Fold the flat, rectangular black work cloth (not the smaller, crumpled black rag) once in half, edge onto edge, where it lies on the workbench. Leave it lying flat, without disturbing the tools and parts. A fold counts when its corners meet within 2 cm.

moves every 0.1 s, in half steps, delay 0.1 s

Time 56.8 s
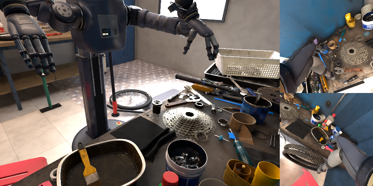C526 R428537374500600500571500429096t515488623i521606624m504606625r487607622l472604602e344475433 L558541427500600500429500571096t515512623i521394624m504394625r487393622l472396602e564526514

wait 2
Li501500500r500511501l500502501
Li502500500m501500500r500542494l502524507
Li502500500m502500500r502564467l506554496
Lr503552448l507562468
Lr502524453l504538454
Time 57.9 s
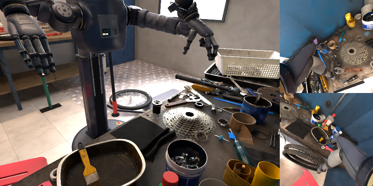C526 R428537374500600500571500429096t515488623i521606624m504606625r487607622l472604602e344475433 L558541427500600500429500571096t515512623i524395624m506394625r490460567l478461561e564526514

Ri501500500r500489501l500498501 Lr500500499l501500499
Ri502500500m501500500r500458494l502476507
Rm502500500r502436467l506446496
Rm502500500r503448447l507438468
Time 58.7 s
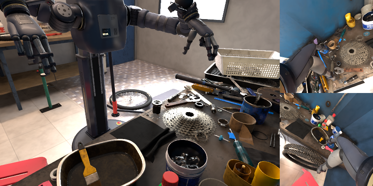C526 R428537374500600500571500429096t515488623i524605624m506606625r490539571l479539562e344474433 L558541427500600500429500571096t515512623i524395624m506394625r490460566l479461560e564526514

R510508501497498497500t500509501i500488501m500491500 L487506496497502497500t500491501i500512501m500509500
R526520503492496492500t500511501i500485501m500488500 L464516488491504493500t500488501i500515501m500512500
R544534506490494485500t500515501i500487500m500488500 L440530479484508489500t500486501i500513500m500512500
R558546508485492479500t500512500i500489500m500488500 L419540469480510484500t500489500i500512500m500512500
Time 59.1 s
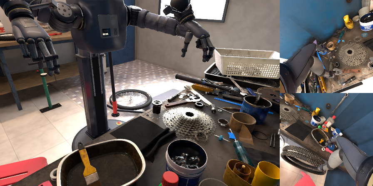C526 R435542374508599494573490432075t515501624i524590625m506594625r490540567l479539559e345476430 L549545423506599491432510573075t515499624i524410625m506406625r490460566l479461560e563529514

R566556510482490476500t500513500i500489500m500488500 L408548466476512481500t500489500i500511500m500512500
R568560511482488474500t500506500i500494500m500488500 L406550465476512483500t500494500i500506500m500512500
R564558508482488474500t500506500i500496500m500495500 L409552468476512483500t500494500i500504500m500505500e475540478
R560558507482490476500t500501500i500499500m501500500 L415552470478512483500t500495500m500504500
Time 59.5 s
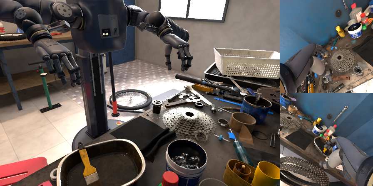C526 R450555376527595483574468441056t515511624i524581625m506582625r490540566l479539559e345491420 L529556415518595473442533575056t515490624i524419625m506418625r490460566l479461560e557538509

R556556508481490478500t500506500i500497500m500499500r500501499l500500499 L420552473480512484500
R550554508483490481500t500499500i500499500m500499500l500500501 L430552476479510486500i500502500m500503500r500500499l500500499
R544554506485492481500t500504500i500497500m500496500r500500499l500501500 L436550478481510486500i500501500m501501500r500499500l500500499
R540554505485492481500t499500500i500501500m500499500r500500501l500500501 L440552479481510486500l500501500e468534483
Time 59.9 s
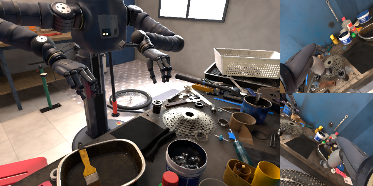C526 R460566377540588475572453449052t515513624i523579625m506581625r490541566l479539559e348507412 L516565410524588460451547573051t515487624i524421625m506421625r490460566l479461559e550548504

R538556505485492481500t500501500i500501500m500499500 L440554479481510486500l500500501e468530483
R536558504486492484500 L441556479483508487500
R534560505488492484500 L446562478485508487500
R532560505489494487500 L450562480486506490500
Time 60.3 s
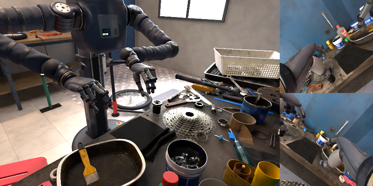C526 R469578378552580470568439459051t515514624i524580625m506580625r490540567l478539560e356517404 L504578405530579447461561569051t515487624i524421625m507421625r490459566l478461560e542555500

R526552505494496492500r500500499 L460554487491504495500r500501500
R518538503497498497500 L474542490e476516491
R508518500 L488522497500500500500
R502504501
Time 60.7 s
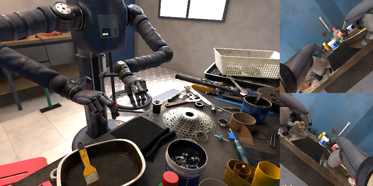C526 R473587378556577468567436462051t515514624i524580625m506580625r490540566l478539560e362523401 L497586402531576443464565567051t515487624i524421625m507421625r490460566l478461560e536560499

hold
hold
R500500500
hold
R502516499 L501516496
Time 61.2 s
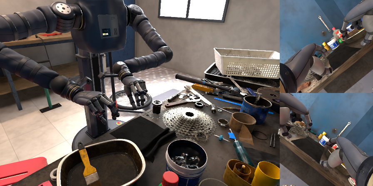C526 R473587378556577468567436462051t515514624i524580625m506580625r490540566l478539560e361523401 L497587402531577443463564567051t515487624i524421625m507421625r490460566l478461560e536560499

R504542495 L504542495
R504558495 L504558495
R503560497e526528489 L501560496e486518504
R500552500 L500552500e487514503
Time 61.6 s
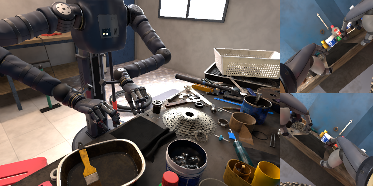C526 R474599377556577468567436462051t515514624i524580625m506580625r490540566l478539560e366529399 L498599401531577444463564567051t515487624i524421625m507421625r490460566l478461560e533563500

R500538500 L499540502
R499526502 L499526502
R500518500 L499518502
R500510500 L500510500
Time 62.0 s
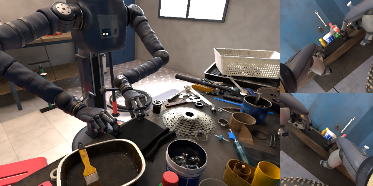C526 R474604377556576468566435463052t515514624i524581625m506581625r490540566l478539560e369532398 L498603401531576443463565567051t515487624i524420625m507420625r490460566l478461560e531566501

hold
Ri500499500 Li500501500m499501500
Lm499502500
Rt500501500 Lt500499500
R500504500t500503500 L501504498t500497500l501500499
R499502502t500507500i500496500m500496500r500500499l500500498 L500502500t500493500i500504500m500504500r500499498l501500498
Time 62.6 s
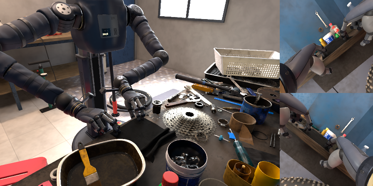C526 R473604377556576468566435463051t515515624i523581625m506582625r490540566l478539560e369532398 L498604401531576443464565567051t515485624i524419625m506419625r490460566l479461560e531566501

R499500502t500503500i500495500m500495500r500500501l501500500 Lt500496500i500505500m500505500r500499500l500500499
R499500502t500502500r500500501 L498500501t500499500i500501500m500501500
R497500503t500501500i500495500m500495500r500500501 Lt500496499i500504499m500504499r500500499
R497500503t500502500i500495500m500494500 L498500501t500498500i500504500m500504500r500501500
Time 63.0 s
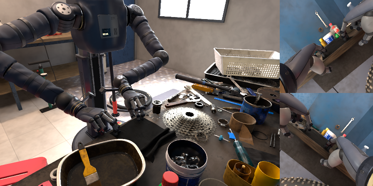C526 R473603378556576468566435463045t515518624i524578625m506579626r490540566l479539560e368532399 L497603402531576443464565567046t515481624i524421625m506420625r490459566l478461559e531566501

R497500503t500503500i500495500 L498498501t500497500i500505500m500505500l501500501
R499500504t500503500i500495500m500494500 L498498501t500498500i500505500m500505500r500500501
R499500504t500504500i500494500m500494499 L498498501t500497500i500505500m500505500
R497500503t500504500i500494500m500494499 L498498501t500497500i500505500m500506500
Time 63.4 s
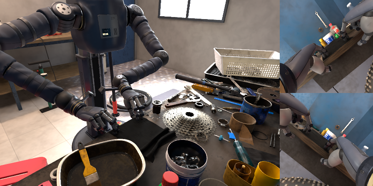C526 R473602379556576468566435463037t515522625i524574626m506575626r490540566l479539560e368532399 L496602402531576443464565567037t515478624i524425625m506425626r490460566l479461560e531566501

R497500503t500504500i500494500m500493499 L497498503t500497500i500505500
R497500503t500503500i500493500 Lt500497500i500505500m500506499
R497500503t500504500m500495500 L498500501t500497500i500506500m500506499
R497500503i500494499m500495500 L498498501t500497500m500506499
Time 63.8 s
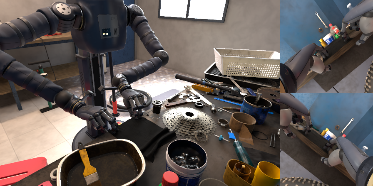C526 R473602379556576468566435463030t515526625i524570626m506571626r490540566l479539560e367531399 L496602402531576443464565567031t515475624i524429626m506428626r490460566l479461560e531566501

R497500503t500504500i500493499m500494500 L498498501t500497500i500507500m500505500
R499500504t500503500m500494499 L498500501t499497500i499507500m500505500
R499500504t500504500i499494500m500493500 L498500501t499497500i499507499m500505500
R497500503t500501499i499498499m500498499 L498500501t500497500i499507499m500506499
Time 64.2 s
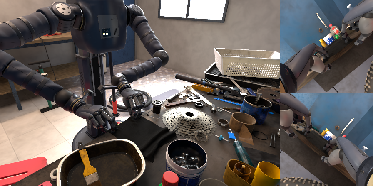C526 R473601380556576468566435463021t515530625i524566626m506567626r490540566l479539560e367531399 L495601403531576443464565567023t515471624i524434626m506433626r490460566l479461560e531566501

R497500503t500505499i499495499m500496499r500500499l500500499 L498500501t500497500i500509499m500506499
R497500503t500503500i500493499m500494499l499500500 L498500501t500497500i500507499m500506499
R497498503i500495500l499500500 L497500503t500497500i500503499m500505500
Rt499502501i500494500m500494500l500500501 Lt500496500m500505500
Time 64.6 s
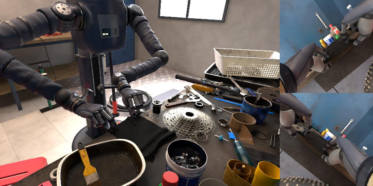C526 R472600380556576468566435463013t516534624i524562626m506563626r490540566l478539560e366530399 L495600403531576443464565567014t515468624i524439626m506438626r490460566l479461560e530566501

R499500504t499504500i500494499m500494499l501500500 L499500502t500496500m500505500
R499498504t500505500i500493499m500493499 L498498501t500496500m500502499
R497498503t500505499i499493499m500493499 L498498501t500496500
R498498501t500505500i499494500m500494500 L498496501t500496500
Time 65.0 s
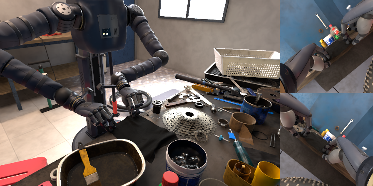C526 R472600381556576468566435462002t515539624i524555626m507558626r490540566l479539560e366530399 L494600403531577443464564567008t515462624i524439625m506440625r490460566l479461560e530566501

Rt500504500i499494500m500494499 Lt500496500
Rt500503500i500494499m500493499 L500498500t500496500
R497502503t500505500i500493499m500492499 L499500502t500496500e503494497
R494502507m499497499 L497500503t500495500
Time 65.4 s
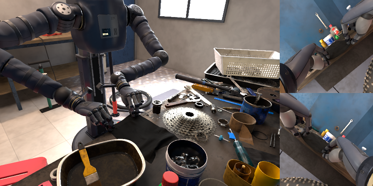C526 R471599381556576468566435463000t515541625i525551626m507555627r490540566l479539560e365529400 L494600404531577444463564567004t515458624i524439625m506440625r490460566l479461560e531566500

R491500510t500506500m499498498 L492496508t500495500
R488496513t501504498i498498499m499493497 L486492513
R488488513t501509496i498495498m499489496r500500499l500500499 L488486513t500498500
R488482513t502514495i497492498m499488496r500500497l501500497 L488482513t500497498i499502499m500503499r500500499l500500499
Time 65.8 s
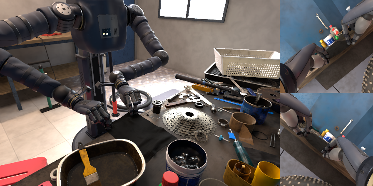C526 R469598384556577468567436462000t514540625i524550625m506553626r490540565l479539559e363528400 L491598406531577443463564567000t515454624i524439625m506440625r490460566l479461560e530566500

R495472505505500505500t502516495m499489496 L496472505507502504500t500493496i499505499m500505498r500500497l500500497
R504458493510498515500r500500497 L505460495516502511500t501490496i499507499m500507498
R516450482515496521500r500500497l501500497 L517452484519504514500r500500497l501500497e525466484
R525452476515496521500 L524452475519504514500r500500497l501499497e526460482
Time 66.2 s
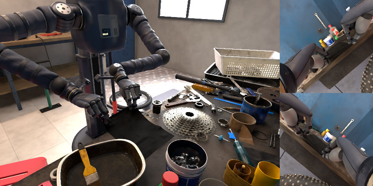C526 R470589382547585475574447459000t514540626i524548625m506552627r490540561l480539556e360522402 L493589405524584452461554575000t516453624i524442625m507442625r490460563l479461557e534562499

R533456472514496518500r500500497 L532456469519504514500i499505498r500500497e523460484
R536464467512496516500r500501497l500500498 L535464464517504513500r500500497l500500498e519462485
R538472461512496516500l500500498 L540472461518504511500r500500497l500500498
R532480467511498513500r500501498l500501498 L533478466514502508500l500500498
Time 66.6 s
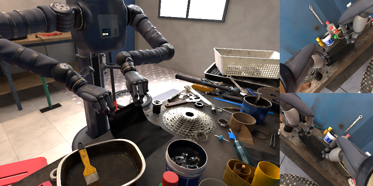C526 R478582375537591485581460457000t514540626i524548625m506552627r490541558l479539553e364519399 L500582397515592463459539582000t516453624i524442625m507442625r490460559l479460554e538554495

R517490484506498508500r499501498 L516488482r500499497l500499498
R502498499l500501499 Ll500499498
Rr499501499l500501499
Rr500501499 Lr500499499l500499499
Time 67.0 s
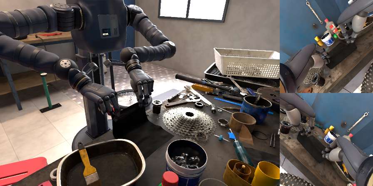C526 R479581374535593487582462457000t514540626i524548625m506552627r490542557l479540552e366519397 L501581396514593465458538583000t515453624i524442625m507442625r490459557l478459551e538552494

Rl500501499
R512502489503500505500r500501499e518492488 L513502489505502504500r499498499
R533500466509498513500e550478470 L535500466514502510500
R552502448513498520500l500501500 L552502448519502514500
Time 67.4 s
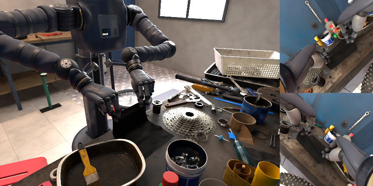C526 R481581371532594490584467456000t514540626i524548625m506552627r490542556l478541551e371516394 L504581393511594469458533585000t515453624i524442625m507442625r490458556l478458551e539550493

R560512442515498521500r500501500 L558512442520504516500
R555524445513498520500 L556524443519504514500e490466470
R550532450512498518500 L548532449516502511500e488456468
R544536456509498513500 L542536456512502510500e485456467
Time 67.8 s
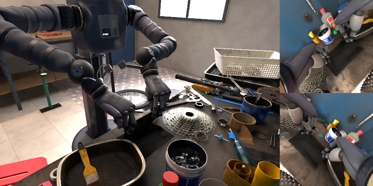C526 R494587358516599501588486455000t514540626i524548625m506552627r490543556l478542551e392511387 L516587380499599484457514589000t516453624i524442625m507442625r490457556l478458551e536542486

R535538464507498510500 L537540465510502507500e479470471
R526538474506500508500 L528538475507500504500e475490478
R515532485 L517530484
R506520493 L508522492500500500500
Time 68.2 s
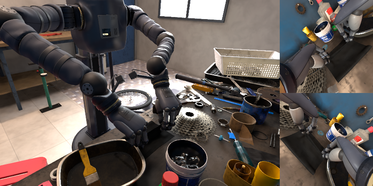C526 R499594353511599504589492455000t514540626i524548625m506552627r490543556l478542551e404513385 L521594375496599488457509590000t515453624i524442625m507442625r490457556l478458551e531539481

R502510499498500499500
hold
R500500500
hold
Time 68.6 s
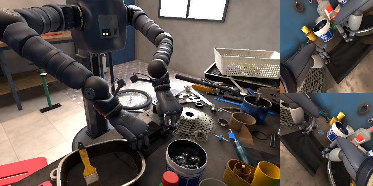C526 R499596353512599504589491455000t514540626i524548625m506552627r490543556l478542551e405513385 L521595375496599488458509590000t515453624i524442625m507442625r490457556l478458551e531539481

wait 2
R501498498 L502500499
R503498497t502513496i499497499m500493496r500499502l501499501 L505500497t500494498i499504499m499504498r500500502l500501501
R505500495t502501498i500507501m500503497r500498505l501499503 L505498495t500506500i500499500m500499499r500502506l501502503
R506498493i500504501m500501498r500499506l501497506 L506496493t500511500i500500501m500499500r500502505l501502507
